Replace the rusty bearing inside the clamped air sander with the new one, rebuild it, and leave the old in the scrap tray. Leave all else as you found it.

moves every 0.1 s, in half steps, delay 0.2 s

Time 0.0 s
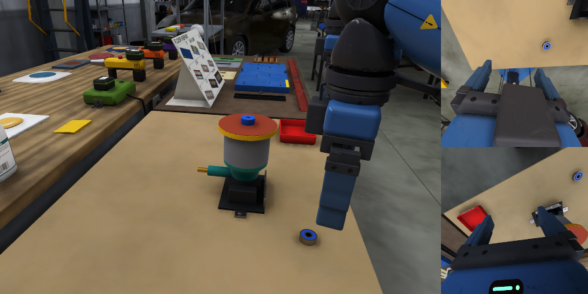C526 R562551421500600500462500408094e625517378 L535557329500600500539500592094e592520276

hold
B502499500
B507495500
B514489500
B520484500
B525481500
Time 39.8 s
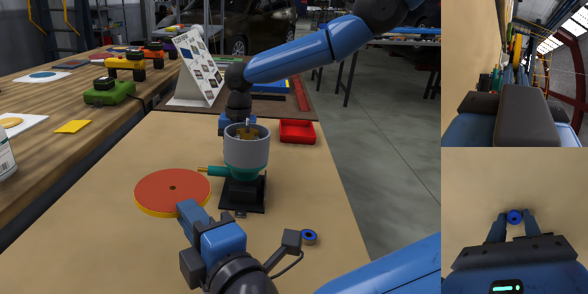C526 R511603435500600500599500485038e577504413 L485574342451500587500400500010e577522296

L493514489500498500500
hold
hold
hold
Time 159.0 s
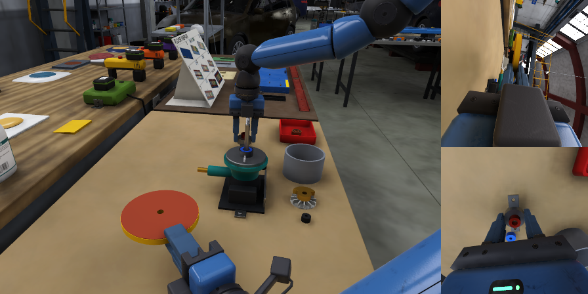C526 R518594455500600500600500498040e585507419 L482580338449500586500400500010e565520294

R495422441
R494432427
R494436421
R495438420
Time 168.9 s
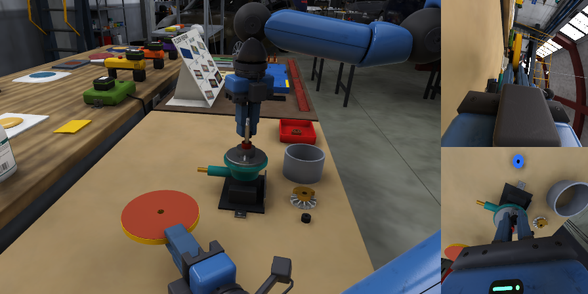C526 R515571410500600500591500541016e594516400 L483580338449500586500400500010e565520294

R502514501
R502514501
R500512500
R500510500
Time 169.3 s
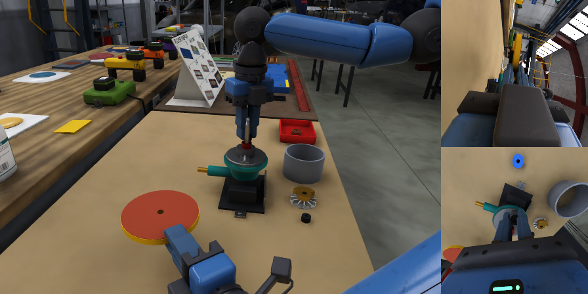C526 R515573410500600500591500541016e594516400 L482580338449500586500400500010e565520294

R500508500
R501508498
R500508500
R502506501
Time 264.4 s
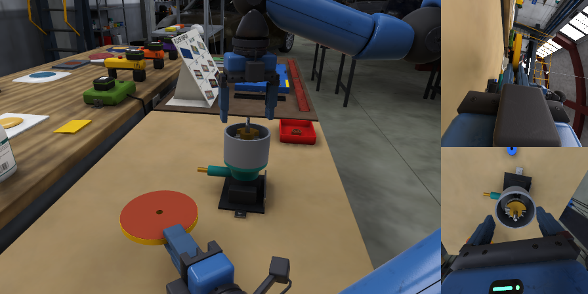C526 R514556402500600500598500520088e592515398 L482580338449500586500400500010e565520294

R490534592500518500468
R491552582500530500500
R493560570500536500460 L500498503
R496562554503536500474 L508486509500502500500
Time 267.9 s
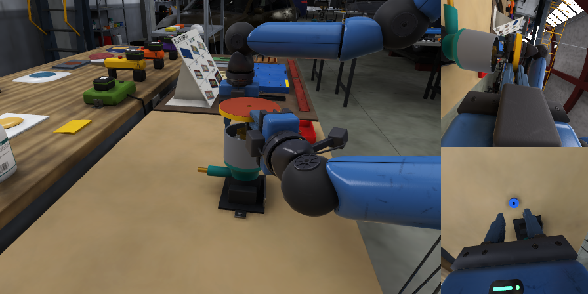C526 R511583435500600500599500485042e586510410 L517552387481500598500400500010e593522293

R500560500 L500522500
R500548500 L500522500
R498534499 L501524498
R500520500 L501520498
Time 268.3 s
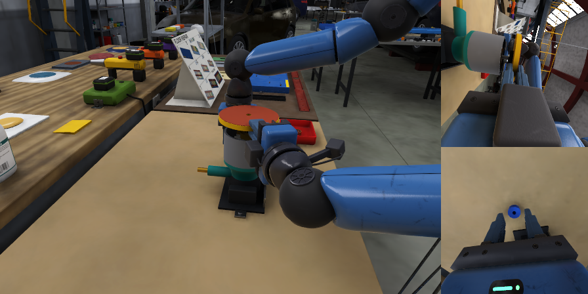C526 R511598435501600500599499485042e580507412 L517557387481500598500400500010e591523294

R500510500 L501512498
R500502500500500500460
R500498500500500500460
R503500500500500500460
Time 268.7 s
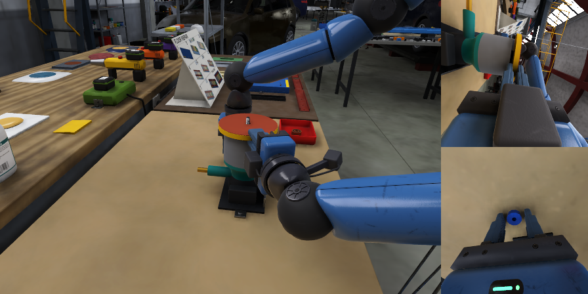C526 R511603435500600500599500485042e576504413 L517562387481500598500400500010e589523295

hold
hold
R500500500500500500470
hold
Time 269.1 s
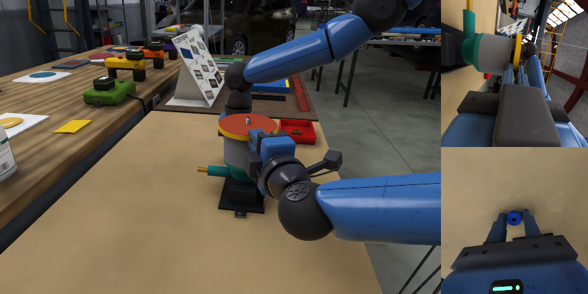C526 R511603435500600500599500485030e576504413 L517562387481500598500400500010e589523295

hold
hold
R500482500 L500500500500500500524
R500458500
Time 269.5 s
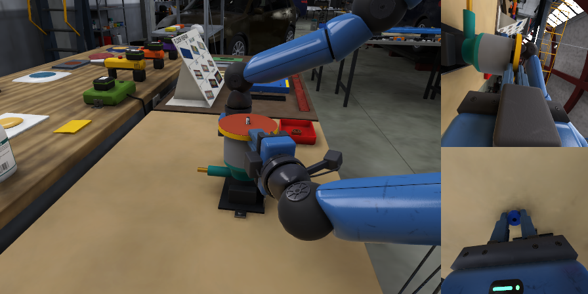C526 R511603435500600500599500485027e576503413 L517562387481500598500400500010e589523295

R500430500
R501410498
R500400497
R500394494 L503500497
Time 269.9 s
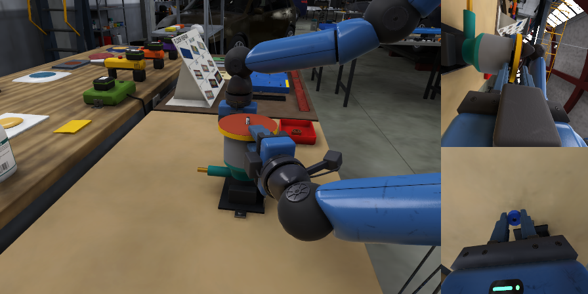C526 R511592435500600500599500485027e582508411 L517562387481500598500400500034e589523295

R502396486 L503500484
R503400471 L506500468
R504412449 L510500448
R504424430 L515498434
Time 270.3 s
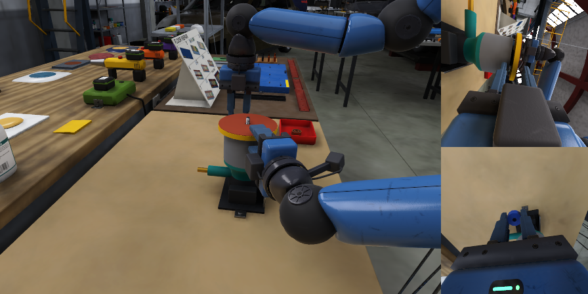C526 R511569433500600500599500485027e588511409 L517562385481500598500400500034e590523295

R506446419 L514498428
R507470414 L514498431
R507486414 L510500448
R506494419 L506500468
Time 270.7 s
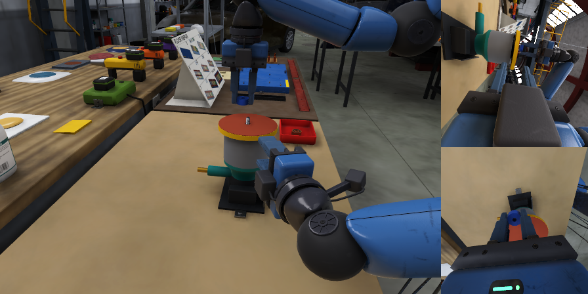C526 R513555417500600500599500485027e589513404 L520562370481500598500400500034e597522293

R505500436 L503500484
R504500459 L501500496
R501498480
R501498493
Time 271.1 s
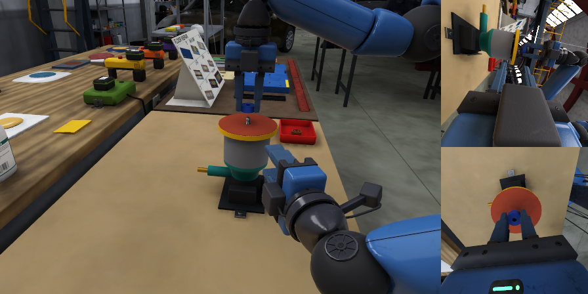C526 R514554402500600500599500485027e591514398 L521562364481500598500400500034e601522294

hold
hold
R500506503
R500512503
R500514503
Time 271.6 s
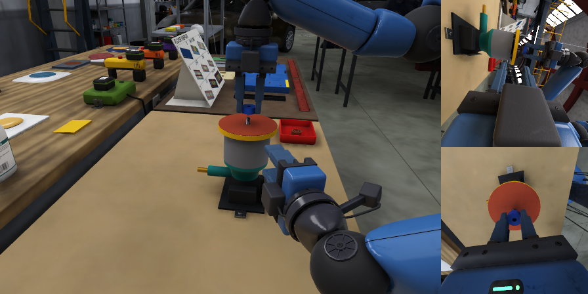C526 R514553400500600500599500485027e591514397 L521562364481500598500400500034e601522294

R500512500
R500510500
R500510500
R500510500
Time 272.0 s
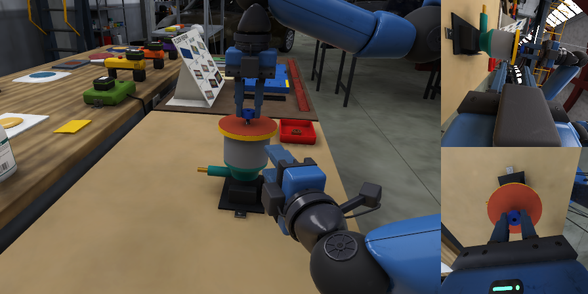C526 R514556400500600500599500485027e592515397 L521562364481500598500400500034e601522294

R500508500
R500504500
hold
hold
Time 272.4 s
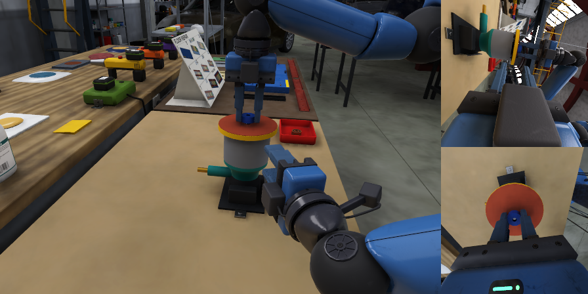C526 R514558400500600500599500485027e592515397 L521562364481500598500400500034e601522294

R500502500500516500500
R500502500500536500500
R500504500500566500500
R500504500500592500500
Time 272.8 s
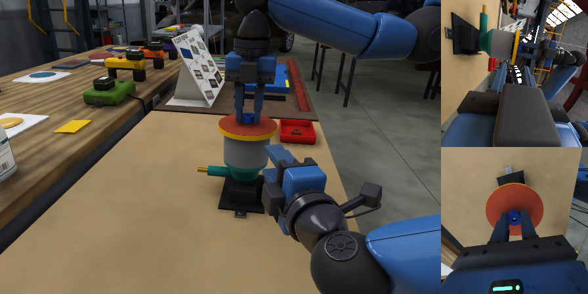C526 R514558400500600500597500476027e592515397 L521562364481500598500400500034e601522294

R500504500500604500500
R499502502500606500500
R499502502500606500500
R499504502500606500500
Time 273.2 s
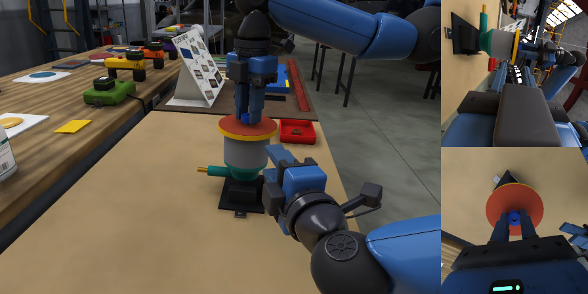C526 R514558400500600500560500420027e592515397 L521562364481500598500400500034e601522294

R499504502500606500500
R499504502500606500500
R499504502500606500500
R499504502500606500500
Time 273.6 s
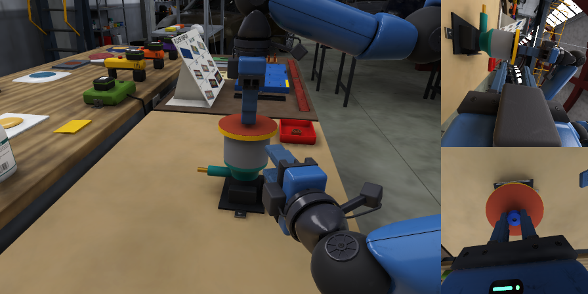C526 R514559400500600500484500401027e592515397 L521562364481500598500400500034e601522294

R500504503500606500500
R500502503500606500500
R500502503500606500500
R500502503500606500500
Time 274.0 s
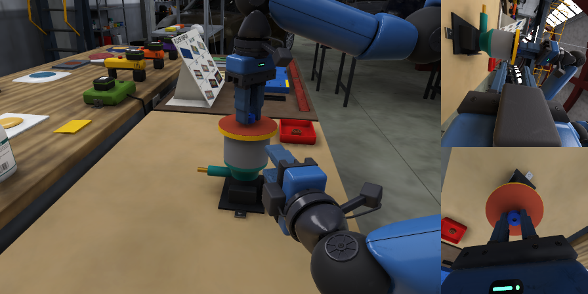C526 R514559400500600500418500443027e593515397 L521562364481500598500400500034e601522294

R500502503500606500500
R500504503500608500500
R500504503500606500500
R500504503500606500500
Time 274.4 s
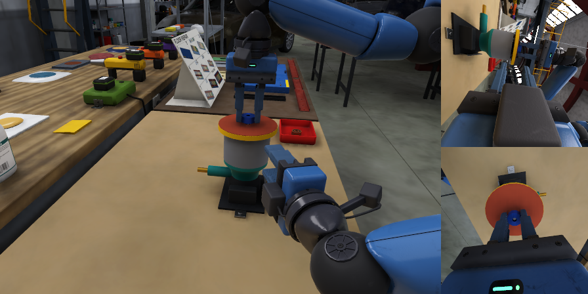C526 R514559400500600500402500520027e593515397 L521562364481500598500400500034e601522294

R500502503500606500500
R500504503500602500510
R500504503500578500500
R500504503500546500500
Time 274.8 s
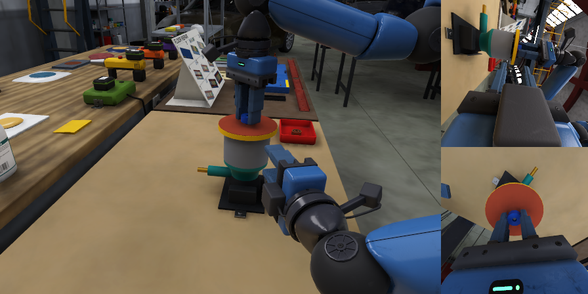C526 R514559400500600500446500584027e593515397 L521562364481500598500400500034e601522294

R502504501500508500500
R502502501500474500500
R500500503500436500500
R500500500500406500500
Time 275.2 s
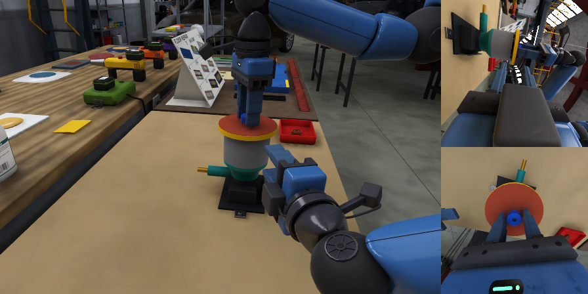C526 R514559400500600500467500594037e593515397 L521562364481500598500400500034e601522294

R501500498500394500500
R501498498500390500500
R500498500500390500500
R500500500500392500500
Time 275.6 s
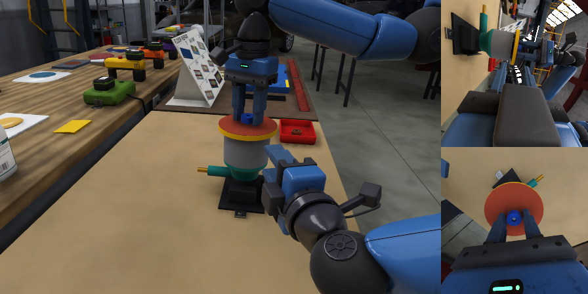C526 R514559400500600500413500550037e593515397 L521562364481500598500400500034e601522294

R500500500500392500500
R500500500500392500500
R500500500500392500500
R500500500500392500500
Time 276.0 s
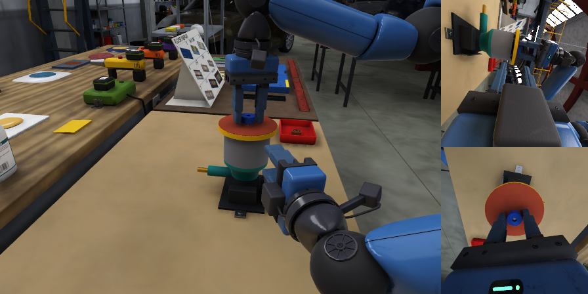C526 R514559400500600500405500469037e593515397 L521562364481500598500400500034e601522294

R500498500500392500500
R500498500500392500500
R500500500500392500500
R500500500500390500500
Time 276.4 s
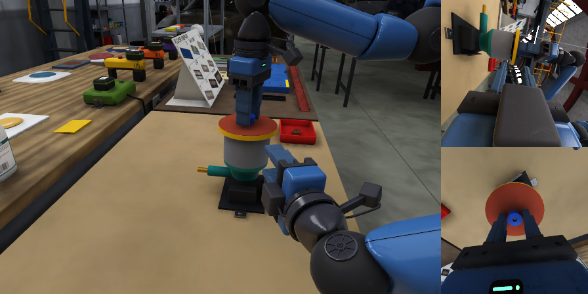C526 R514559400500600500459500409037e593515397 L521562364481500598500400500034e601522294

R500500500500392500500
R502500501500392500500
R502500501502392501500
R501500498502392501500
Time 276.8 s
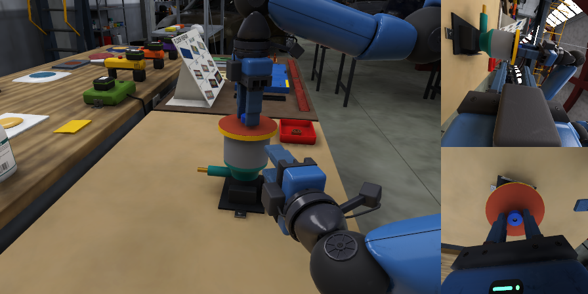C526 R514559400500600499540499408037e593515397 L521562364481500598500400500034e601522294

R501498498500392500500
R500498500500390500500
R500500500500390500500
R500500500500392500500
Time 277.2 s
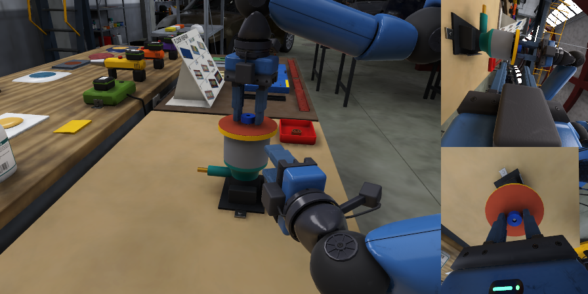C526 R514559400500600500595500468037e593515397 L521562364481500598500400500034e601522294

R500500500500392500500
R500500500500392500500
R500500500502392501500
R500498500502396501463
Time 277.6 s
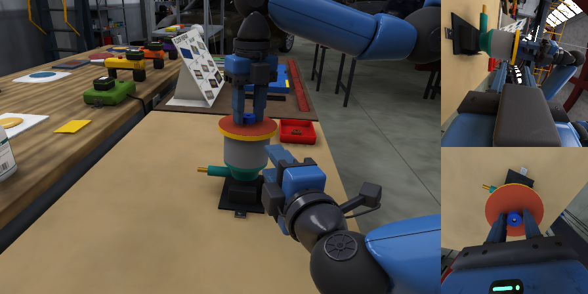C526 R514559400500600499587500549037e593515397 L521562364481500598500400500034e601522294

R500498500500422500500
R500500500500452500500
R502500501500476500500
hold
